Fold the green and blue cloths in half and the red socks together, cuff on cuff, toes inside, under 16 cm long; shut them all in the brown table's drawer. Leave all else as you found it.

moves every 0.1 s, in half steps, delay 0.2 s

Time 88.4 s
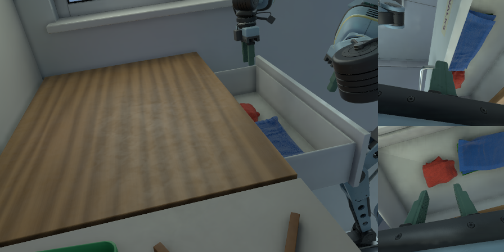C530 R543595519502600491519491402045e591540583 L597606465472595512405474482000e576559390

L463550512501500503500
L444532502499500504500
L426516492498500506500e498498470
L410508484499500509500
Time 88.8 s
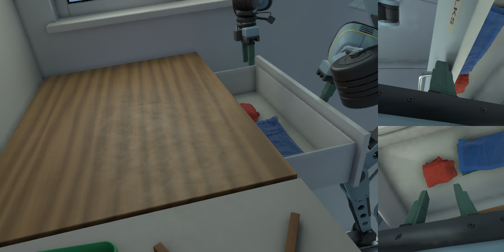C530 R543595519502600491519491402045e591540583 L590617468469594512406472482000e578563391

L405502481499500509500
L405500481498500511500
L407500482498500511500
L408500483499500509500
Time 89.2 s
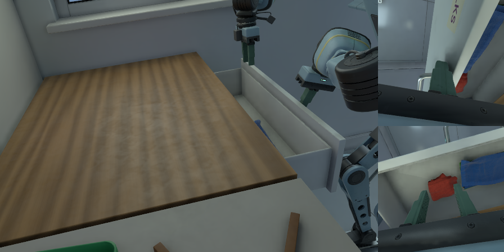C530 R543595519502600491519491402045e591540583 L571618465463592510408465483000e577560383

L408500483499500509500e494478484
L408498483498500511500e493478488
L416498483499500509500e496484492
L423498486500500507500
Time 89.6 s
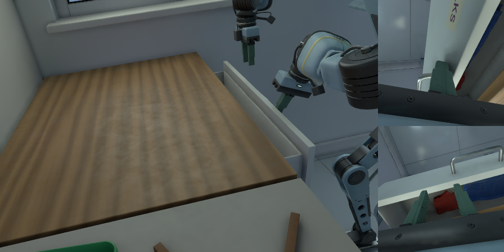C530 R543595519502600491519491402045e591540583 L551618461457590509410459483000e576556380

L436498489
L446500491
L455500492499500502500
L462500492
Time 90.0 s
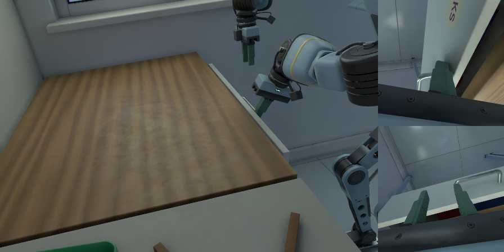C530 R543595519502600491519491402045e591540583 L536618458455589509411457483000e575555379

L473500494
L481500497
L489500498
hold
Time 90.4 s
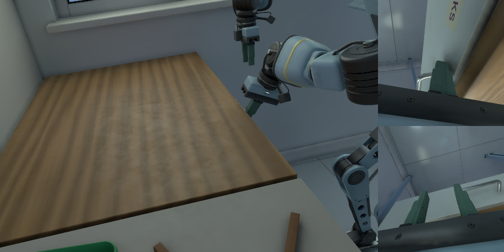C530 R543595519502600491519491402045e591540583 L530618457454589509412456483000e575554379

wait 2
L498500499
L496500499
L493500500
L493500500
L494500498
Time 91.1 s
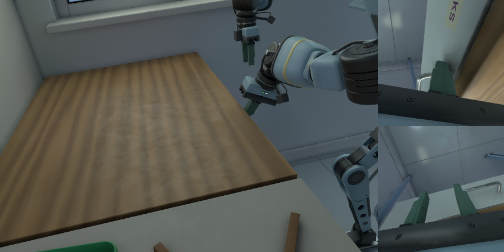C530 R543595519502600491519491402045e591540583 L529618457454589509412456483000e575554379

L494500498
L491500499
L489500498
L500500500500500500500
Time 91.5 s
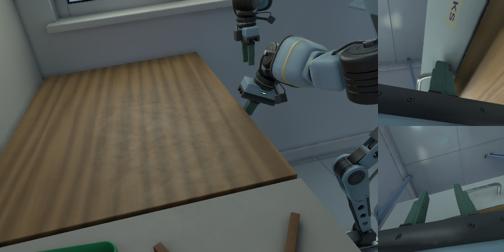C530 R543595519502600491519491402045e591540583 L528618457455589509412456483000e575554379

hold
hold
hold
hold
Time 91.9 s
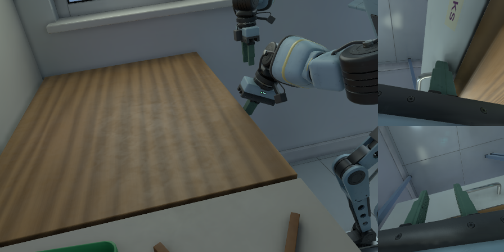C530 R543595519502600491519491402045e591540583 L528618457455589509411457483000e575554379

hold
L500500500499500502500
L510496499
L526488498
L545476489502500497500
L561464480504500493540
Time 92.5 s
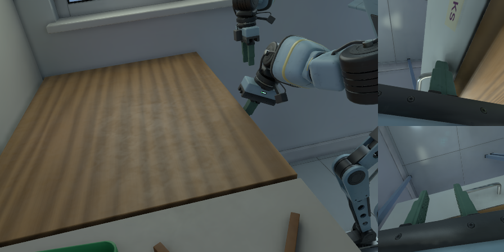C530 R543595519502600491519491402045e591540583 L530618456454589509412456484000e575554378

L569450468505500489540
L568442458505500484540e506470437
L566440455507500483540e507466438
L559444457505500484540
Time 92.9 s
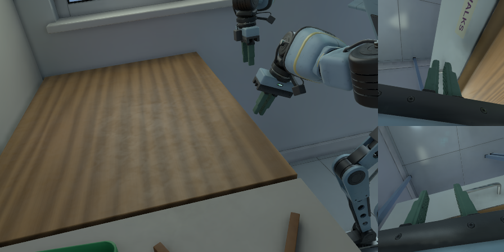C530 R543595519502600491519491402045e591540583 L543608451459591511409462482023e576550367

L545456468503502488500
L530472479502502489500
L515486491
L505496496
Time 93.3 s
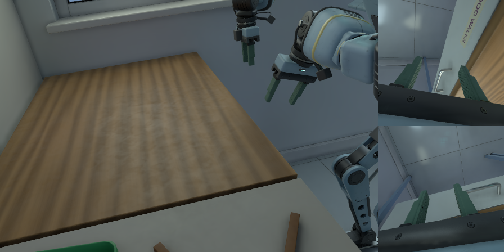C530 R543595519502600491519491402045e591540583 L554598443468594515406471482070e578545357

hold
hold
hold
hold
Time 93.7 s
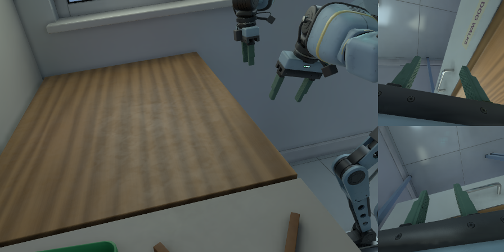C530 R543595519502600491519491402045e591540583 L556597442470594515405473482070e578545356

hold
hold
hold
hold
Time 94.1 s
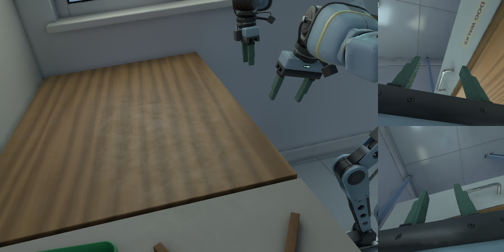C530 R543595519502600491519491402045e591540583 L555597442470594515405473482070e578545356

hold
hold
hold
hold
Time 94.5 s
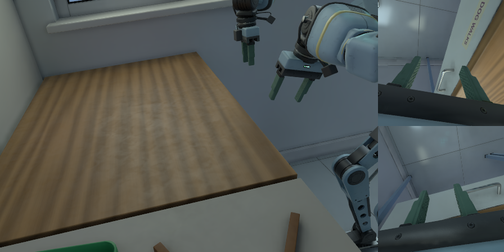C530 R543595519502600491519491402045e591540583 L555597442470594515405473482070e578545357

done
